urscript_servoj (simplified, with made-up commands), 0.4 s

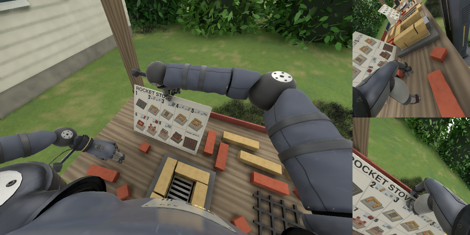R joints 91 -6 -93 80 56 -92 97, 537 136 1060, -1 -1 -100, 99 -16 -1, 0, tips 16 39 123, 24 53 126, 7 52 125, -10 43 56, -22 42 51. L joints 72 103 -115 123 116 -41 -90, 238 355 886, 0 1 -100, -14 99 1, 62, tips 15 -8 124, 24 -85 125, 6 -85 125, -10 -41 66, -21 -39 60. Torso joints 765. Base. Camera 124 15 1468, 59 12 -80, 21 -98 0
right: servoj([1.5958, -0.1134, -1.6247, 1.4022, 0.9751, -1.5997, 1.6843])
right: rq_move(255)
right: set_thumb([0.016, 0.039, 0.123])
right: set_index([0.024, 0.053, 0.126])
right: set_middle([0.007, 0.052, 0.125])
right: set_ring([-0.010, 0.043, 0.056])
right: set_little([-0.022, 0.042, 0.051])
left: servoj([1.2499, 1.8019, -2.0013, 2.1440, 2.0276, -0.7131, -1.5753])
left: rq_move(91)
left: set_thumb([0.015, -0.008, 0.124])
left: set_index([0.024, -0.085, 0.125])
left: set_middle([0.006, -0.085, 0.125])
left: set_ring([-0.010, -0.041, 0.066])
left: set_little([-0.021, -0.039, 0.060])
set_torso([0.765])
set_base([0.000, 0.000, 0.0000])

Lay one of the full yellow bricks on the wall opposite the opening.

right: servoj([1.6035, -0.1118, -1.6481, 1.3635, 0.9818, -1.5558, 1.6631])
right: set_thumb([0.016, 0.041, 0.123])
right: set_index([0.023, 0.052, 0.125])
right: set_middle([0.006, 0.051, 0.125])
right: set_ring([-0.010, 0.042, 0.057])
right: set_little([-0.021, 0.041, 0.051])
left: servoj([1.2532, 1.8135, -1.9879, 2.1537, 2.0244, -0.7292, -1.5648])
left: set_index([0.024, -0.086, 0.125])
left: set_middle([0.006, -0.086, 0.125])
set_torso([0.760])
set_base([0.000, 0.000, 0.0005])
